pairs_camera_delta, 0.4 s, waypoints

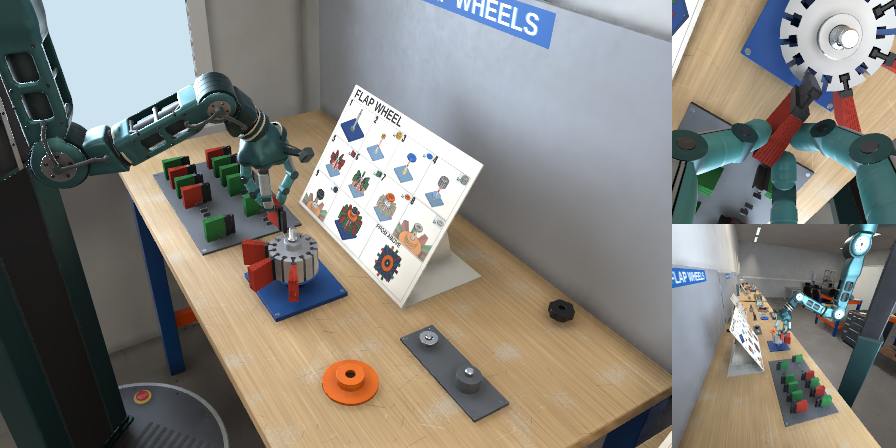R -124 -43 1161, 5 81 58, -84 35 -41, 15, tips 0 -19 152, 11 7 151, -13 7 150. Base. Camera 765, 0 -83 -56

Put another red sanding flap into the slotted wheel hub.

position x=+1 y=+8 z=+3 rotation rx=+0.0 ry=+0.1 rz=+0.7 grip=-15 thumb thumb_x=+0 thumb_y=+14 thumb_z=-6 index index_x=-3 index_y=-9 index_z=-3 middle middle_x=+1 middle_y=-7 middle_z=-2 | base forward=+0 left=+0 turn_left=+0.0
